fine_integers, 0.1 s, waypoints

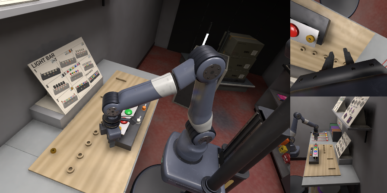R 430 178 169, 0 -1 -100, -65 76 0, 33. Base. Camera 266 571 795, 11 -77 -63, -94 -28 17
42983,17781,16942,10874,-29408,60,3273,0,0,0

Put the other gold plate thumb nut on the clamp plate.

42988,17761,16948,10902,-29406,35,3273,12,2090,-11
